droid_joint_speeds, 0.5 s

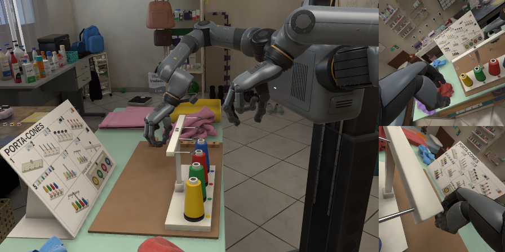R joints 65 83 -75 119 -122 49 -125, 511 -179 131, 0 0 -100, 98 18 0, 13, tips 17 31 123, 25 62 124, 6 59 124, -13 42 57. L joints 88 124 -69 139 -76 58 -154, 390 218 341, 0 0 -100, -97 24 0, 34, tips 17 -21 124, 26 -72 124, 6 -73 125, -13 -40 66. Torso joints 666. Camera 749 888 623, -29 -88 -37, -95 32 -3

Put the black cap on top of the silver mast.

[0.41, -0.49, 0.17, -0.17, 0.11, 0.67, 0.34, 1.00, 0.000, 0.000, 0.000, 0.000, 0.000, 0.000, 0.000, 0.000, 0.000, 0.000, 0.000, 0.000, 0.01, 0.01, 0.00, 0.00, 0.01, 0.01, 0.00, 0.64, 0.000, 0.000, 0.000, 0.000, 0.000, 0.000, 0.000, 0.000, 0.000, 0.000, 0.000, 0.000, -0.002]
